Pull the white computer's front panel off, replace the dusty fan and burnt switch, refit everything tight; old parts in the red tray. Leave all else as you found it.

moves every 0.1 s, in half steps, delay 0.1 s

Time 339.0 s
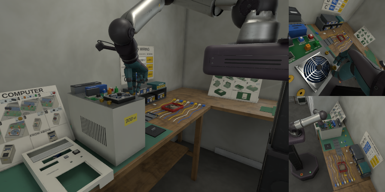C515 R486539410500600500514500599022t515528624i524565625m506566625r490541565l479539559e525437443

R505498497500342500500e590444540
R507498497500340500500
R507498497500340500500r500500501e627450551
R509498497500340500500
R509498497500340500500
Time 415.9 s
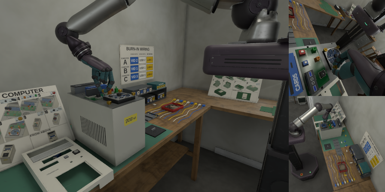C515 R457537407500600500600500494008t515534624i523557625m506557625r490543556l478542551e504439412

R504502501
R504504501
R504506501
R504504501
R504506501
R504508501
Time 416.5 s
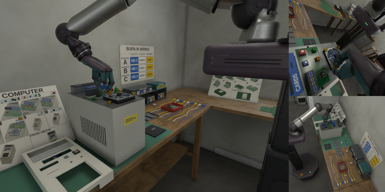C515 R457538407500600500600500494008t515534624i523557625m506557625r490543556l478542551e503440412

R504508501
R502508500
R502506500t501513496m500497499
hold
R502502500
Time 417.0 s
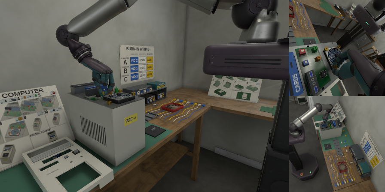C515 R457540407500600500600500494008t515535624i523557625m506557625r490543556l478542551e503441412

hold
hold
R502498500500530500500
R504498501500564500500
R504498501500604502500
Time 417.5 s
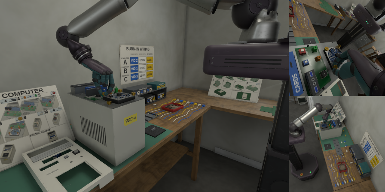C515 R457540407501600500599499487008t514535624i524557625m506558625r490543556l478542551e503442414

R504498501500630502500
R504498499500648500500
R502498498500656500500
R502498498498660500500
R502498498498660502500
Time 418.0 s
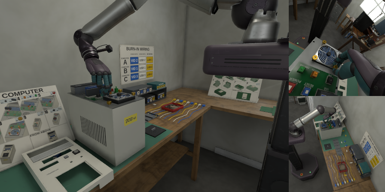C515 R457540407500600501552501414008t514535624i524557625m506558625r490543556l478542551e513435428

R502498498498660502500t501508498i499494498m500498499e580422542
R502498500498660502500t501509497
R502498500498656502500t501511497
R502498500500652502500t502513496
R502498500500648502500t502515495i498494497m500498499
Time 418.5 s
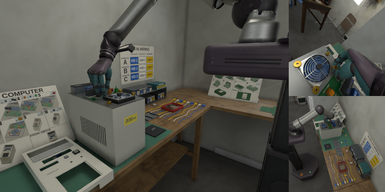C515 R457540407500600500449500414009t514533624i524556625m506557624r490543556l478542551e528421434

R504498501500644500500t502516495
R504498501500644500500t502515495e531502532
R504498501500646498500t503515495e506516521
R502498500502650500500i499494498m500497499
R502498500502654500500
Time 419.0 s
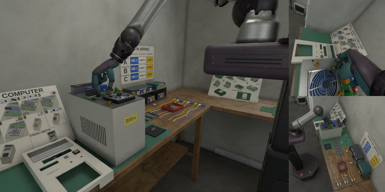C515 R457540407501600499400500497008t514534624i523556625m506557625r490543556l478542551e533420438

R502498500502658500500e424528446
R502498500502658500500
R500496500504660501500
R502496500504660499500e414558434
R502496500502660498500
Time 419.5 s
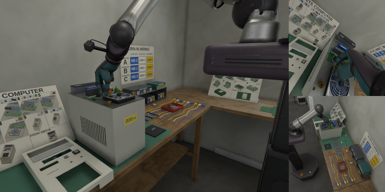C515 R457540407499600498449501586008t514534624i523556625m506557624r490543556l478542551e518427427

R502498500500658498500
R502498500500658498500
R502498500500658498500
R502498500500660498500
R502498500500660498500
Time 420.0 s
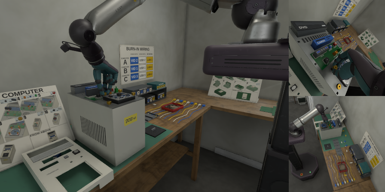C515 R457540407499600499552501585008t514534624i523556625m506557625r490543556l478542551e507440421

R502498500500660498500
R502498500500660500500e495568538
R502498500500660500500
R502498500498656500500
R502498500498644500500e539530578
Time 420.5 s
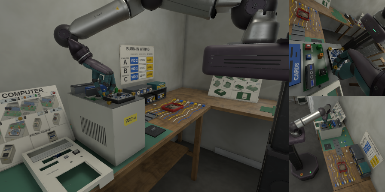C515 R457540407499600501600501493008t514534624i523556625m506557625r490543556l478542551e507451428

R502498500498624500500e546534585
R502498500498586500500
hold
R502498500500520502500t504515495
hold
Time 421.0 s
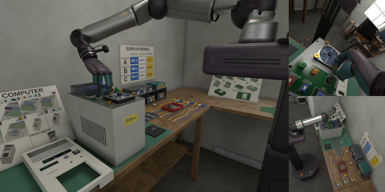C515 R457540407501600500575499433008t514533624i523556625m506557625r490543556l478542551e514455440

hold
hold
R504498501
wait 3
R502498500t504514496i499495498
R500498500500496500500t502506498i499498499m500499499e498516500
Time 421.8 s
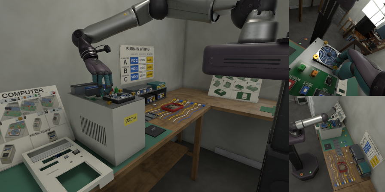C515 R458540407500600500573499432008t514533624i523555625m506557625r490543556l478542551e514454440

R500498500500472500500t500499500i500501500m500501500e484526487
R498496500500440502500t500498500i500503500m500503500
R498496502502402502500t500496500i500505500m500505500
R498494500502376502500t500496499i500507500m500507500r500499502l500499502e452488427
R498492500502358500500t501497500i500506501r500498506l500499503
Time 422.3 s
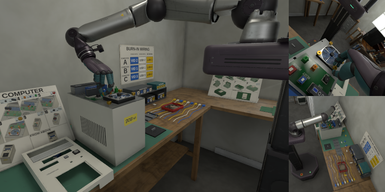C515 R458540407500600500595500468018t514529624i523560624m506562625r490543556l478541551e509457434

R500490500500350500500t501500500r500499505l501497504
R500492500500346500500i500502501r500499503l501499505
R500494502500344500500r500498503l500500503
R500496500502344500500r500498503l500500503
R500498500502344500500r500499503
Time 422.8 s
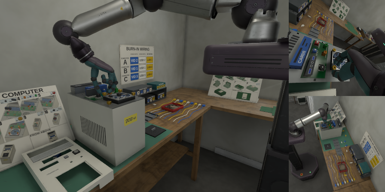C515 R457539407500600499577501564022t515528624i523565626m506565625r490539563l478540557e507447426

R502498500502344500500r500500502
R502498500502346500500l500500501
R504498501502346500500r500501501
R504498499500346500500r500501501e565440548
R505498497500346500500r500501501
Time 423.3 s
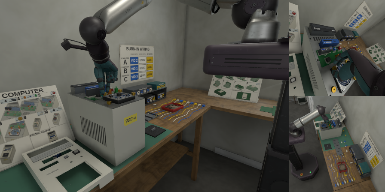C515 R457539407500600500483500598022t515528624i523565626m506565625r490540565l478539559e515434430

R507498497500346500500
R507498497500346500500e593462571
R506498499500346500500
R506498499498350500500
R506500501498354500500
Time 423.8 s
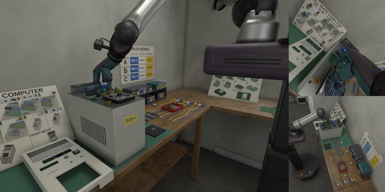C515 R457539407501600501406501535022t515528624i523565626m506565625r490540566l478539559e532426442

R506500501498364502500
R502496502497374504500
R496492501497378506500e455444397
R493488503495376503500e444474411
R497490504498370502500e443510445
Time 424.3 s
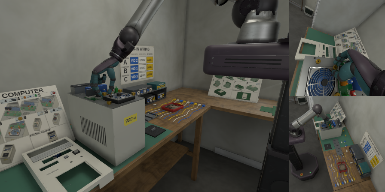C515 R457539406499600501414500449022t515528624i523565626m506565625r490540566l478539559e530415430

R505494505498364498500
R507498505500358498500
R505498505501354496500
R503500505500350498500e425580479
R501500504500348498500
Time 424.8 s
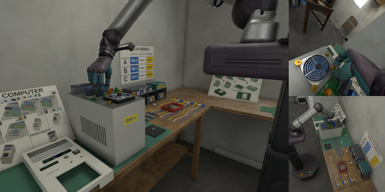C515 R457538407499600500493500400022t515528624i523565626m506565625r490540566l478539559e519425426

R502500502500348498500
R500502502502348498500
R500504500502348498500
R498504500502350498500
R498504498500366498500
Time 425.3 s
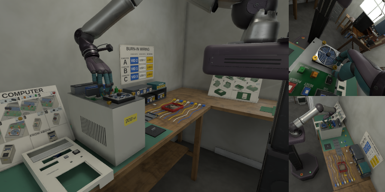C515 R458539407499600500582501443022t515528624i523565626m506565625r490540566l478539559e506438417

R498504498500386498500e472524450
R498502498500420498500e487518480
R500500498502452500500
hold
hold
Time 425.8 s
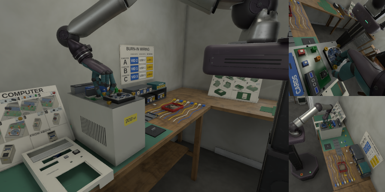C515 R457540407500600500600500493022t515528624i523565626m506565625r490540566l478539559e503440412

hold
R502500500500500500500
hold
hold
Rt500501500i500498499
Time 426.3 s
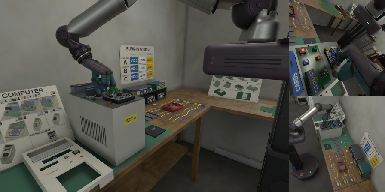C515 R457540407500600500600500494022t515528624i523565626m506565625r490540566l478539559e503441411

R502498498500502500500t500505500i500494499m500496500
Ri500495500
R502498498500500500500t500504500
R502498500t500504500i500502500m500496500
Rt500504500m500496500e501506506
R504498501500504500500t500504500m500496500
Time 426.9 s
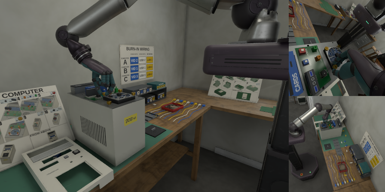C515 R457540407500600500600500494012t515534624i523562626m506560625r490540566l478539559e503441412

R504498501500530500500t500502499i500497499m500500499
R504498501500564500500t501506498i500495499m500498499r500500499l501500499
R504500503500602502500t501511496i499493499m500496498r500500497l501500497
R504498503500630502500t501510497i499495499
R506498503500648500500t502511497i499495499m500495498r500500497
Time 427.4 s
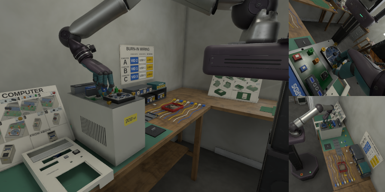C515 R457540407500600500592500460009t514536624i524560625m506559625r490540564l479539557e505441419

R506498501498656500500t503512496i499494498r500500497l501501498
R506498501498660500500t504513496l501501498
R504498501498662502500r500500497l500500498e578426556
R504496499498662502500r500500497l500500498
R506496499498662502500
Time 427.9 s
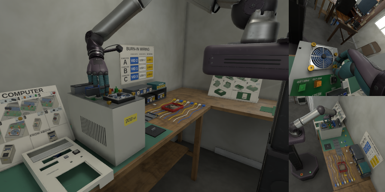C515 R457540407500600501512501401008t514536624i524560625m506557624r491540560l479540554e519429432

R506498499498658502500r499501498l500501498
R506498499498654502500
R505498497500650500500
R507498497500646500500m500499500r500501499l500501499
R507498497500646498500
